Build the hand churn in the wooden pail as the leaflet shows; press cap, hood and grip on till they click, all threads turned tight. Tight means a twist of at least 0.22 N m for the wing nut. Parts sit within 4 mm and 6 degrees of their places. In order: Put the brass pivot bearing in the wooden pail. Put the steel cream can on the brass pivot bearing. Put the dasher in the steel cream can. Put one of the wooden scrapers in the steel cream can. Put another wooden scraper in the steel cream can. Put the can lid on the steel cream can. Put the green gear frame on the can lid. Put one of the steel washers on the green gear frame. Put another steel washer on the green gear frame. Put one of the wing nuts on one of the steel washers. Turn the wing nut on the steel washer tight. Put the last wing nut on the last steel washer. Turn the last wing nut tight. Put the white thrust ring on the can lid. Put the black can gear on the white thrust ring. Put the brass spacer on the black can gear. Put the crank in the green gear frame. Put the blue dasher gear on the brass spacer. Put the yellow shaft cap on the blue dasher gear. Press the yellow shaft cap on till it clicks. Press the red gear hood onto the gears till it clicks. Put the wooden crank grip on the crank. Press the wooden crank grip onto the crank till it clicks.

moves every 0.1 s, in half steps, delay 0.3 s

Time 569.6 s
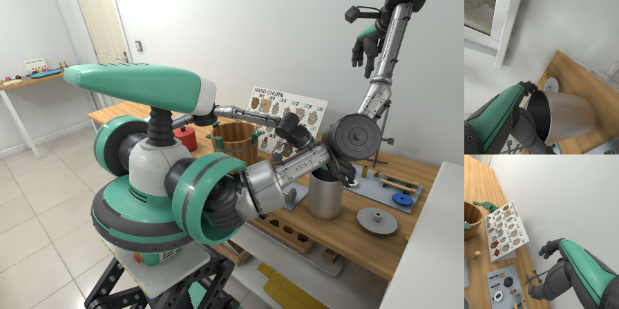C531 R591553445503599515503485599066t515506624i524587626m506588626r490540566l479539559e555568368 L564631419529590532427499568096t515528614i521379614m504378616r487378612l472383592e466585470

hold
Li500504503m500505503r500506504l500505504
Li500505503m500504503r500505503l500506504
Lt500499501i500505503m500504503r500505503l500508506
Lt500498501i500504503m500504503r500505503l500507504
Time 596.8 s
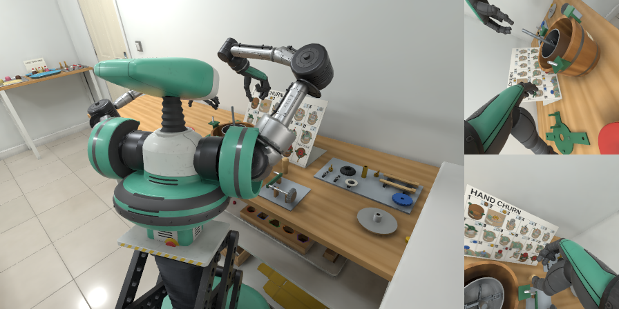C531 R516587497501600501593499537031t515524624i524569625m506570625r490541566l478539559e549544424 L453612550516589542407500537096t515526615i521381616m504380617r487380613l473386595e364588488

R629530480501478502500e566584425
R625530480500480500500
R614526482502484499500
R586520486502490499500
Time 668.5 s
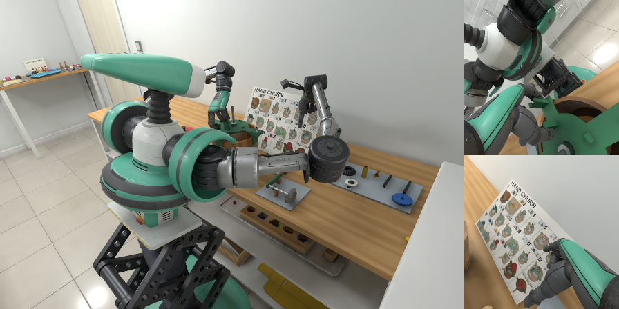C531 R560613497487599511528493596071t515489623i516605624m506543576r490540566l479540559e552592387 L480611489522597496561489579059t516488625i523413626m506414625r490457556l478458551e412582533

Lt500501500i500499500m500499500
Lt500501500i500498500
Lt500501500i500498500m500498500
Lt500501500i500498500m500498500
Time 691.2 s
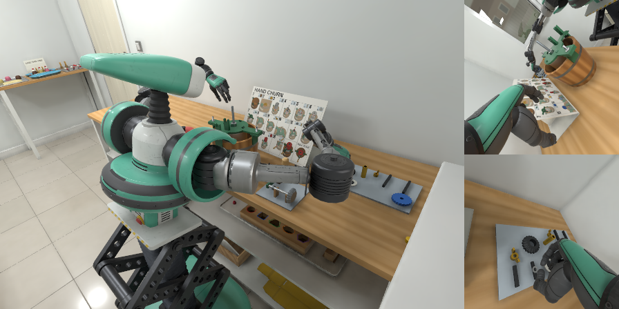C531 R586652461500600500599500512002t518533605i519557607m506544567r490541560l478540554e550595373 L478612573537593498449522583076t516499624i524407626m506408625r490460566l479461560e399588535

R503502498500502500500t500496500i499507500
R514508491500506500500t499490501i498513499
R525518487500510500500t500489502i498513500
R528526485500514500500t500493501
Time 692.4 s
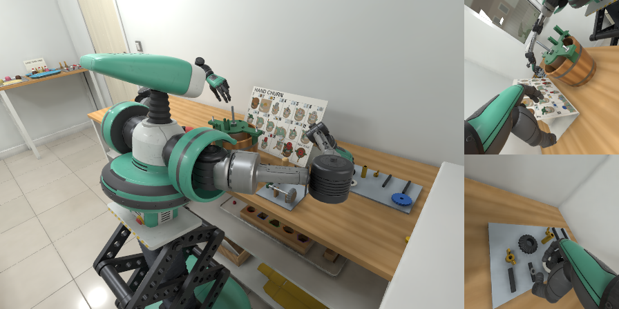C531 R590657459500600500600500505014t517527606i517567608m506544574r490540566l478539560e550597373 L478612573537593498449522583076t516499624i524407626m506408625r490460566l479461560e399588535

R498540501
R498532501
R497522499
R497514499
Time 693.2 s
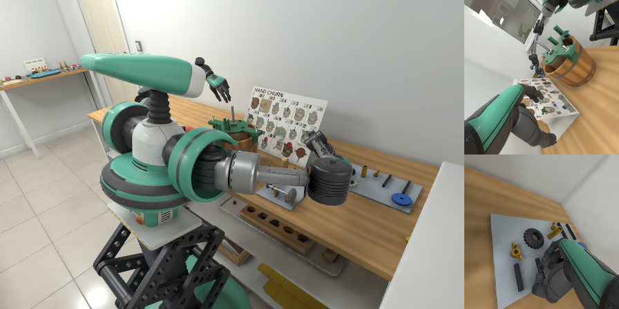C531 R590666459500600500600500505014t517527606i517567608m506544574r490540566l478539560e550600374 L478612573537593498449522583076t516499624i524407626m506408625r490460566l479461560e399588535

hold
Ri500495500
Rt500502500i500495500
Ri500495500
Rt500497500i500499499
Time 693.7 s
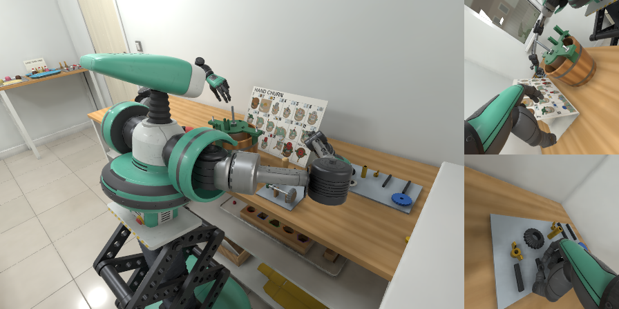C531 R590666459500600500600500505008t517530606i518563608m506544574r490540566l478539560e550600375 L478612573537593498449522583076t516499624i524407626m506408625r490460566l479461560e399588535

Rt500500499i501497498m500500498r500500498l501501498
Rm500500497r500500497
Rt500503499i501496498m500500497r500500497l501500497
Rt500502499m500500497r500500497l500500498
Rm500500497l500500498
Rm500500497r500501498l500501498
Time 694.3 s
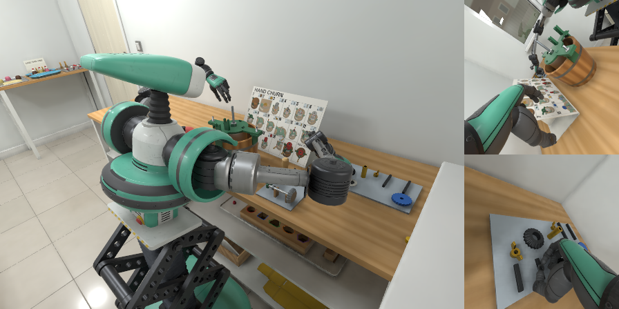C531 R590666459500600500600500504007t518531606i518561608m507544573r490540565l479539559e550600375 L478612573537593498449522583076t516499624i524407626m506408625r490460566l479461560e399588535

hold
R498486501m500500498r500501498l500501498
R498464501
R487434506500494500500t500502499i501495498e501476494
R471412514498484501500t500502500i500498500r499501499e500468488
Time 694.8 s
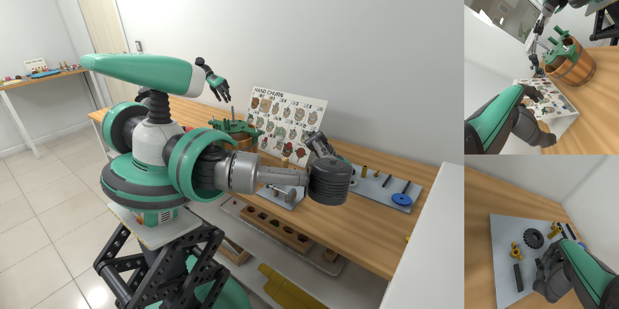C531 R590666459500600500600500504006t518532606i518561608m507544568r490541561l479540555e550600375 L478612573537593498449522583076t516499624i524407626m506408625r490460566l479461560e399588535

R452404521498474501500t500501501i500500501m500500508r500499507l500498506
R461434517500478500500t500504501i500497501r500499507
R481476507i500497501
Rt499504500i500496500
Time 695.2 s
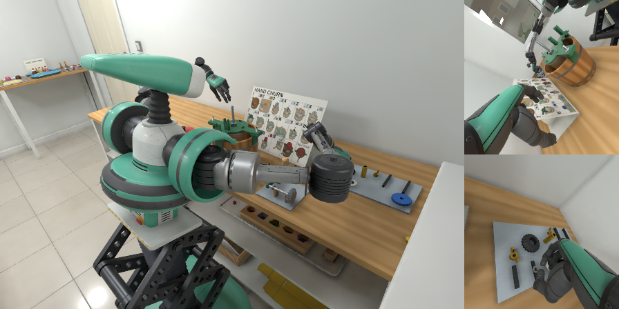C531 R587655461500600499600500509001t518534605i519556606m507544567r490541559l478541554e550596373 L478612573537593498449522583076t516499624i524407626m506408625r490460566l479461560e399588535

Rt499503500i500497500
R502500499500502500500t500496500i499507500
R510506494500510500500t500490500i498514500
R519512488500522500500t500489501i498514500
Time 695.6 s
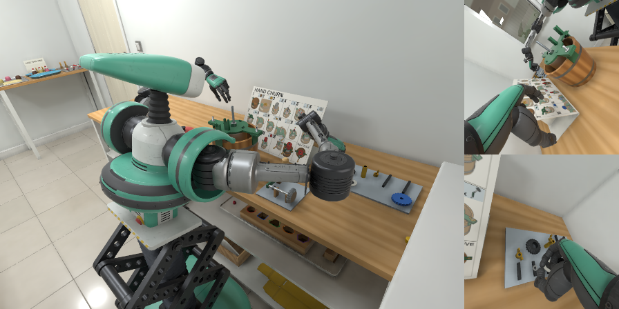C531 R582646463500600499598500519000t518537606i519554608m507544574r490540566l478539560e550594372 L477612573537593498449522583076t516499624i524407626m506408625r490460566l479461560e399588535

R526520486500536500500i499508500 L500500500
R529524486500544500500t500497500
R526528488500544500500
R520530490499536498500
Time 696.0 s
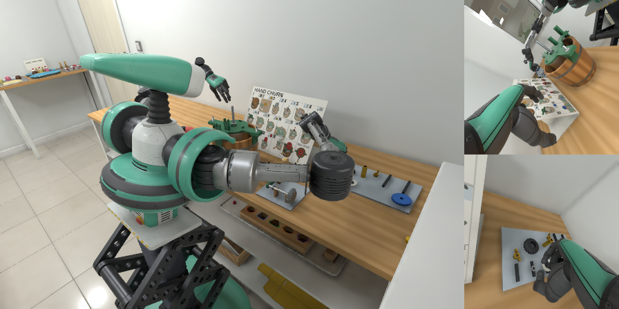C531 R584648462500600499599500512010t517530606i518564608m507544574r490540566l478539560e550594373 L477612573537593498449522583076t516499624i524407626m506408625r490460566l479461560e399588535

R511532495499522498500
R503530498
R500518500500502500500
hold
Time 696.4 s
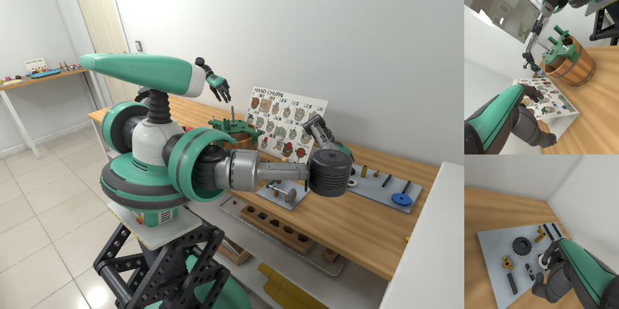C531 R589652460500600500599500486014t517527606i517567608m507544574r490540566l478539560e551597379 L478612573537593498449522583076t516499624i524407626m506408625r490460566l479461560e399588535

hold
R498516501
R497532499
R497538499e499506503
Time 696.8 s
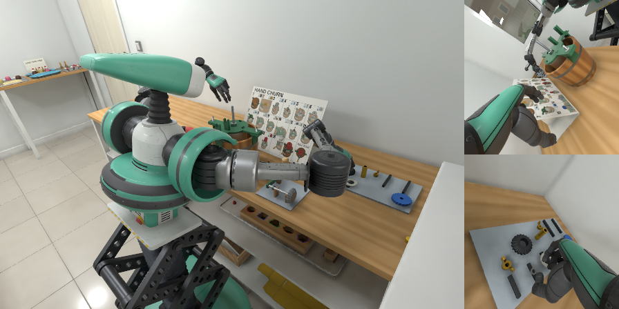C531 R590657459500600499598500479014t517527606i517567608m507544574r490540566l478539560e551598380 L478612573537593498449522583076t516499624i524407626m506408625r490460566l479461560e399588535

R500530500
R500520500
R499514498
R500506500
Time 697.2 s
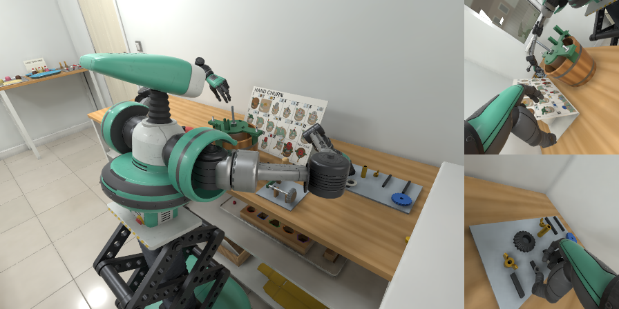C531 R590663459500600499598500479014t517527606i517567608m507544574r490540566l478539560e551599381 L478612573537593498449522583076t516499624i524407626m506408625r490460566l479461560e399588535

hold
hold
Rt500503500i500497500
Rt500505500i501495500
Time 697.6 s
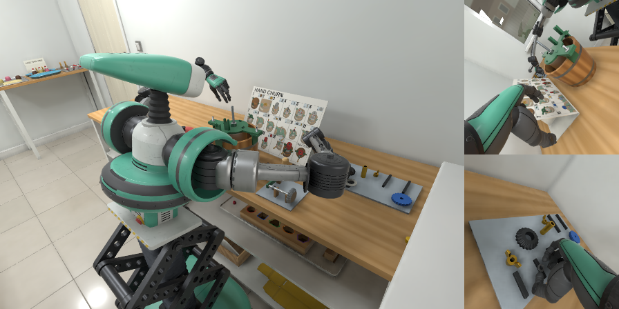C531 R590666459500600499598500479014t517527606i517567608m507544574r490540566l478539560e551600381 L478612573537593498449522583076t516499624i524407626m506408625r490460566l479461560e399588535

hold
Ri500495500
Ri500495500
Rt500501500i500495500
Rt500502500i501495500
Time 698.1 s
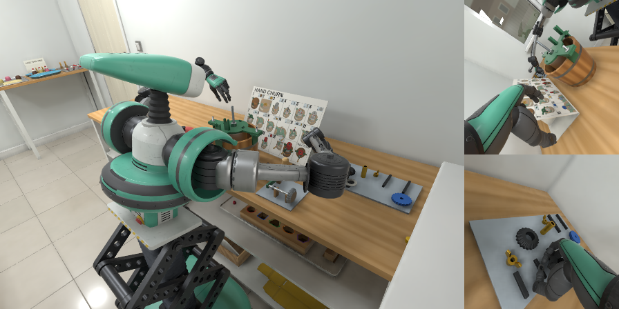C531 R590666459500600499598500479008t517531606i518563608m507544574r490540566l478539560e551600381 L478612573537593498449522583076t516499624i524407626m506408625r490460566l479461560e399588535

Rt500501500i500499500
Rt500501499i500498499m500500499r500500499l501500499
Rt500502498i500497498m500500497r500500497l501500497
Rt501503498i501496498
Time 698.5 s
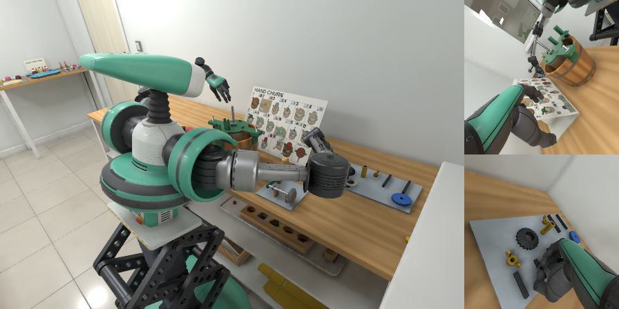C531 R590666459500600499598500479004t517532607i518558608m507544574r490540566l478539560e551600381 L478612573537593498449522583076t516499624i524407626m506408625r490460566l479461560e399587535

Rm500500497r500500497l501500497
Rm500500497r500500497
Rm500500497r500500497l500501498
Rm500500497r500501498
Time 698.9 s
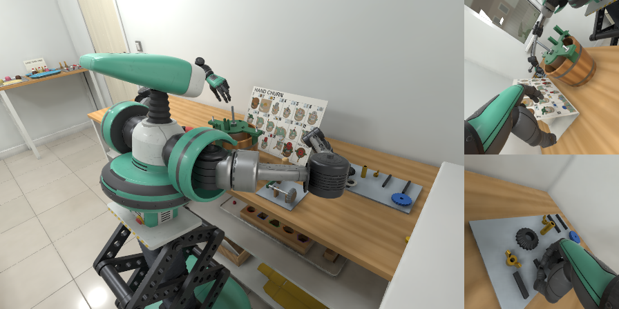C531 R590666459500600499598500479003t518533606i518558608m507544572r490540564l479539557e551600381 L478612573537593498449522583076t516499624i524407626m506408625r490460566l479461560e399588535

R500496500
R500478500t500502499m500500498r499501499l500501499
R497452502500498500500
R489422505502486499500
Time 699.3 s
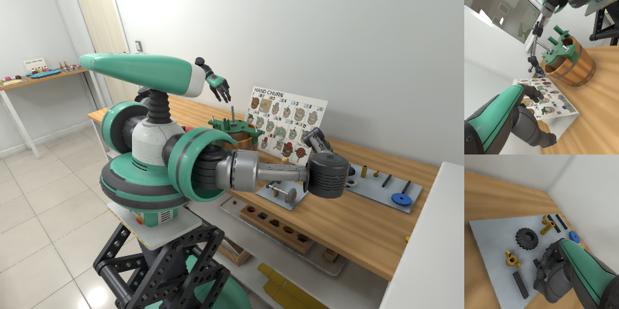C531 R590666459500600499598500479003t518533606i519558608m507544568r490540560l479540555e551600381 L478612573537593498449522583076t516499624i524407626m506408625r490460566l479461560e399588535

R474402507500472500500
R455392514500460500500e498462466
R437394521500450500500
R424402526500444500500
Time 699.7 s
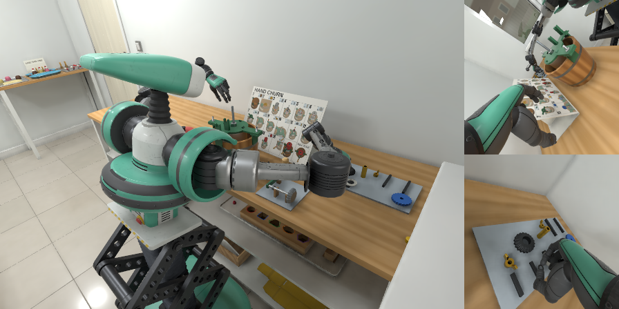C531 R590659460500600499598500480003t518533606i519558608m507544567r490541560l478541554e551598379 L478612573537593498449522583076t516499624i524407626m506408625r490460566l479461560e399588535

R418412528500442500500
R417422529499440503500
R415430530499438503500
R416436532501438502500
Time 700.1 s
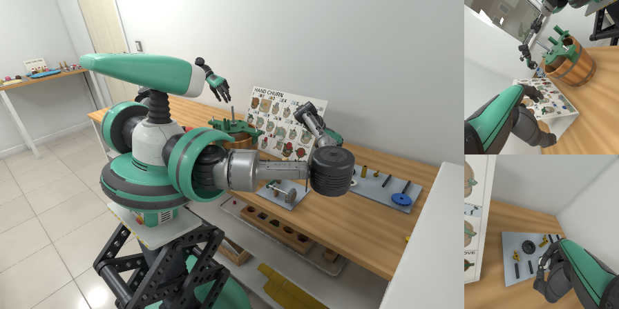C531 R580638463501600500599499510003t518533606i519558608m507544567r490541560l478541554e550591373 L478612573537593498449522583076t516499624i524407626m506408625r490460566l479461560e399588535

R413442531500440500500e499480503
R412444532500440500500e500478512
R407448533501438502500e501480516
R402452536499438503500
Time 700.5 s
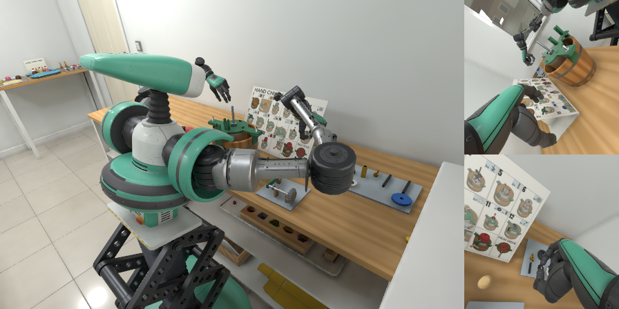C531 R563623469500600500586500550003t518533606i519558608m507544567r490541560l478541554e550588372 L478612573537593498449522583076t516499624i524407626m506408625r490460566l479461560e399588535

R396454537499440503500
R389460542501444502500
R386470541501448502500
R399492535501458502500e501490551
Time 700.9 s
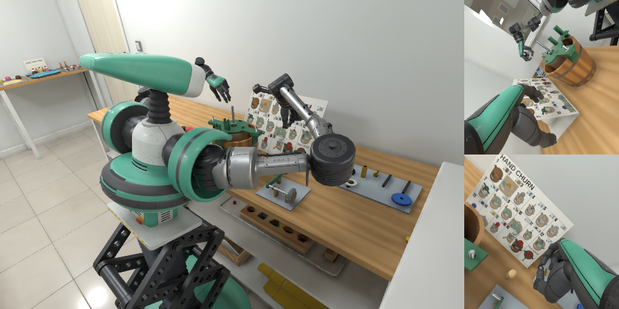C531 R542611476500600500553500585003t518533606i519558608m507544567r490541560l478541554e550584375 L478612573537593498449522583076t516499624i524407626m506408625r490460566l479461560e399587535

R421514529501470502500e500494540
R455534514500482500500
R482538505
R497528499501498502500
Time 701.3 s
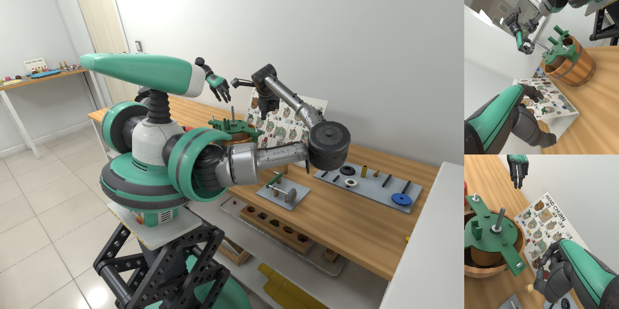C531 R520605484500600500520500598003t518533606i519558608m507544567r490541560l478541554e551581386 L478612573537593498449522583076t516499624i524407626m506408625r490460566l479461560e399588535

hold
hold
hold
R500506500499500498500
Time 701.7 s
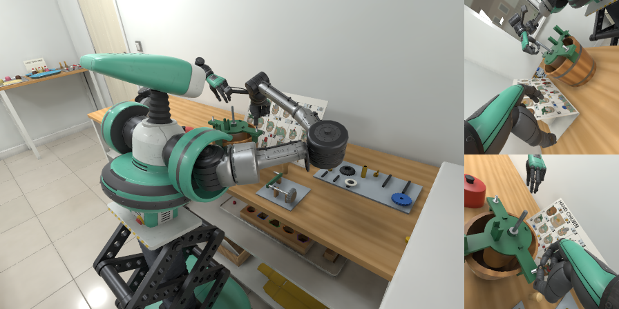C531 R514611486500600500511500599003t518533606i519558608m507544567r490541560l478541554e551583389 L478612573537593498449522583076t516499624i524407626m506408625r490460566l479461560e399588535

R503514501501500497500
R501516502501500497500
R500514500501500497500
R499516498
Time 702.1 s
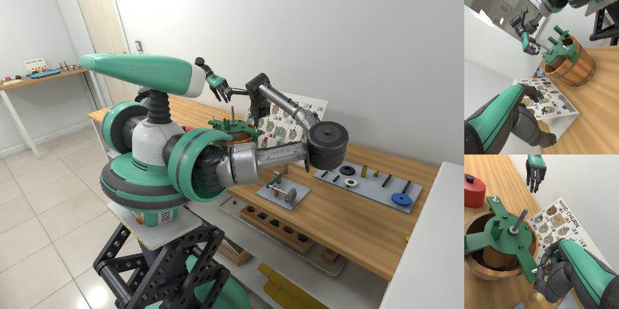C531 R514612486500600500511500599003t518533606i519558608m507544567r490541560l478541554e551583388 L478612573537593498449522583076t516499624i524407626m506408625r490460566l479461560e399588535

R499518498
R500524500
R501522502
R500514500
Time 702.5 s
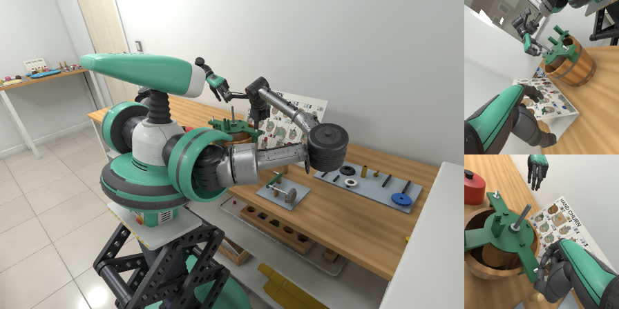C531 R514615486502600500511499599003t518534606i519558608m507544567r490541560l478541554e551584388 L478612573537593498449522583076t516499624i524407626m506408625r490460566l479461560e399588535

hold
hold
hold
Rt499501500i500498499
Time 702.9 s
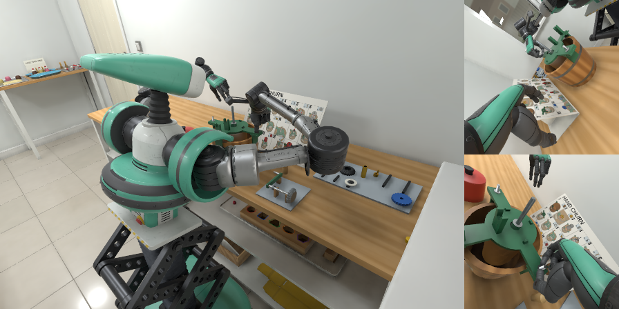C531 R514619486502600500511500599003t518533606i519558608m507544567r490541560l478541554e552586388 L478612573537593498449522583076t516499624i524407626m506408625r490460566l479461560e399588535

Rt500499500i500499500
Ri500501500
Rt500498500i500502500
Rt500497500i500503500
Rt500495500i499507500m500500503r500500502l500500502
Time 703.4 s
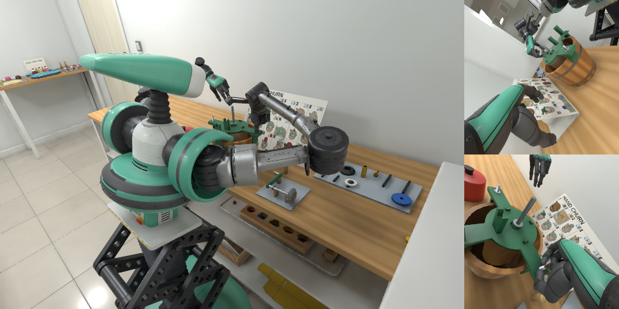C531 R514619486502600500511500599004t518533607i518558608m507544567r490541560l478541554e552586388 L478612573537593498449522583076t516499624i524407626m506408625r490460566l479461560e399588535

Rt500498500m500500505r500500503
Rm500500506r500501503l500500503
Rr500500502
Rt499500500m499500503r500500502l500500502
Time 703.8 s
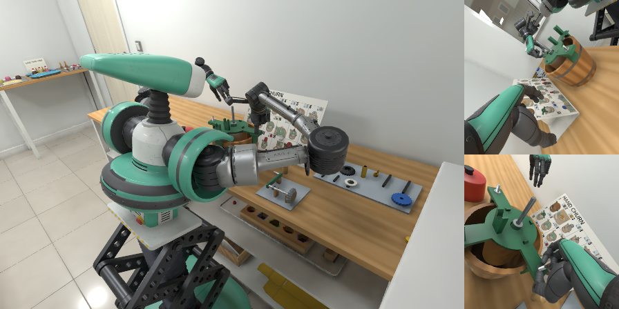C531 R514619486502600500511500599009t518529606i518561608m507544567r490541560l478541554e552586388 L478612573537593498449522583076t516499624i524407626m506408625r490460566l479461560e399588535

R500490500r500500502
R500476500r500500502
R502462499l501499501
R508454497r500499501
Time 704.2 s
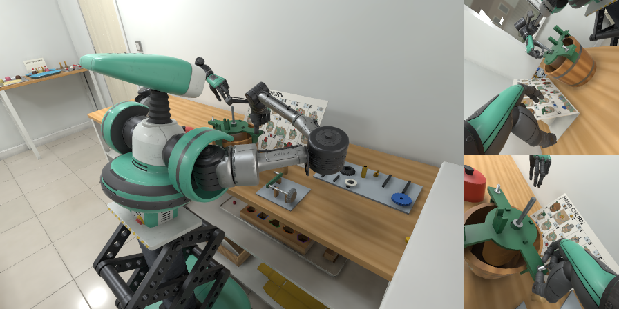C531 R514619486502600500511500599011t518529607i518565608m507544573r490541563l478541557e552586388 L478612573537593498449522583076t516499624i524407626m506408625r490460566l479461560e399588535

R514460496500498500500
R522476493
R522490493500498500500l500499501
hold
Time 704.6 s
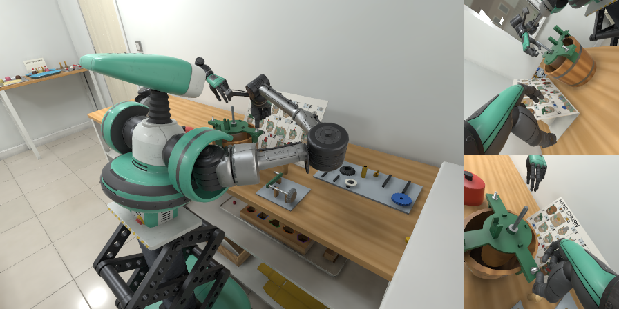C531 R515611486502600500511499599012t517528607i518566608m506544574r490541566l478540559e551584388 L478612573537593498449522583076t516499624i524407626m506408625r490460566l479461560e399588535

hold
hold
hold
Rt501498504i499504505
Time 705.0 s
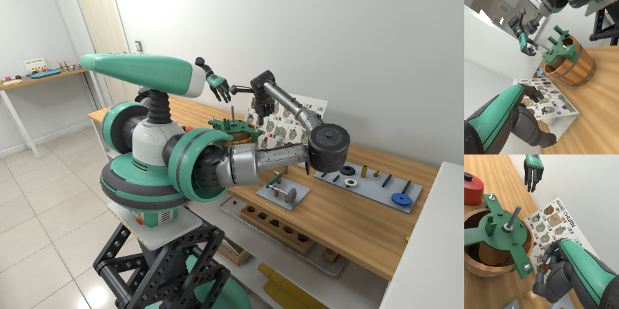C531 R518609485502600500510499600012t517528607i518566608m506544574r490540566l478539560e551584386 L478612573537593498449522583076t516499624i524407626m506408625r490460566l479461560e399588535

Rt501487514i497516515
Rt502471517i497530516
Rt498467512i499533508
Rt498473503
Rt497486498i501509498
hold
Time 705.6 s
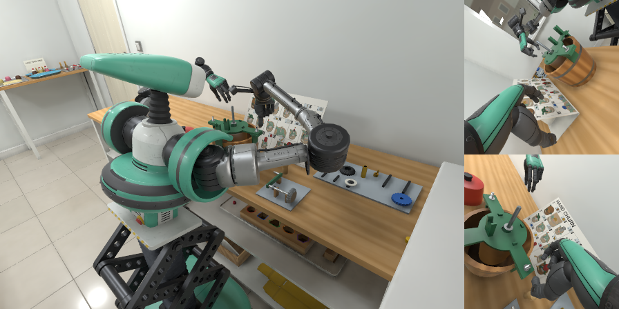C531 R518610485502600500510500600025t518521617i515577620m506544574r490540566l478539560e551584386 L478612573537593498449522583076t516499624i524407626m506408625r490460566l479461560e399588535

hold
hold
hold
hold
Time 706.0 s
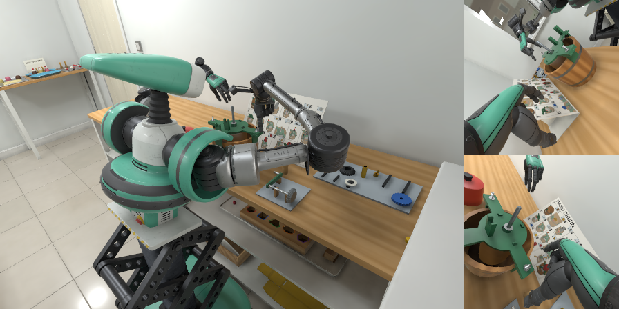C531 R518610485502600500510500600071t516489623i515605624m506544574r490540566l478539560e551584386 L478612573537593498449522583076t516499624i524407626m506408625r490460566l479461560e399588535

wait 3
R520508494500498500500t500511502i500489502
R545516488500496500500t500516502i500483502
R576526482500490500500t500516501i500484501e498516452
R598532479500484500500t500512500i500488500
R613540476500478500500t500511500i500488500
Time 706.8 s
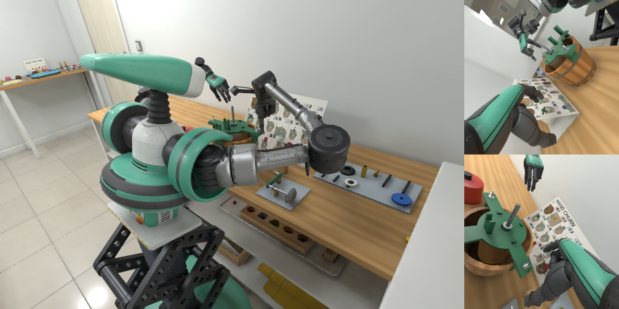C531 R519610485502600500509500600069t515490623i515603624m506544574r490540566l478539560e551584385 L477612573537593498449522583076t516499624i524407626m506408625r490460566l479461560e399588535

R618546477499474503500t500513500i500488500
R622548480498470501500t500512500i500488500
R620552481500470500500t500510500i500489500
R617556483500470500500t500509500i500495500
